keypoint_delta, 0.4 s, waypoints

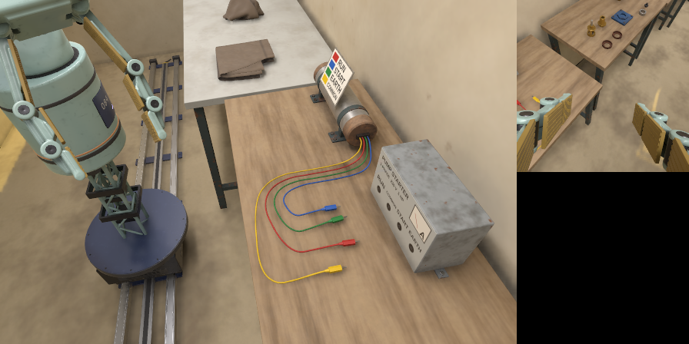R -204 267 313, 37 79 -48, -77 -3 -63, 95. Camera 740, -6 73 68, 100 8 0

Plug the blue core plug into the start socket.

R597584531462510540587524596
